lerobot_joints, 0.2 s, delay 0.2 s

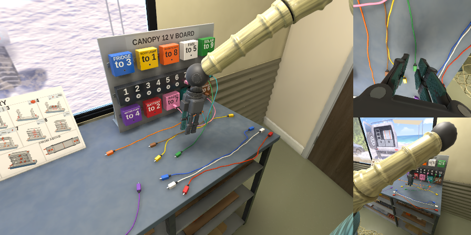R joints 130 44 26 112 -65 -44 -37, 691 -294 961, 4 15 -99, -98 21 -1, 26. Torso joints 706. Camera 231 162 1439, 64 -54 -55, -66 -75 -3
{"j1.pos": 130.4, "j2.pos": 44.3, "j3.pos": 26.3, "j4.pos": 111.6, "j5.pos": -65.0, "j6.pos": -44.2, "j7.pos": -37.2, "grip.pos": 23, "t1.pos": 706.0}

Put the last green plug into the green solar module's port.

{"j1.pos": 123.2, "j2.pos": 41.5, "j3.pos": 30.5, "j4.pos": 111.1, "j5.pos": -67.4, "j6.pos": -42.6, "j7.pos": -47.0, "grip.pos": 23, "t1.pos": 706.1}
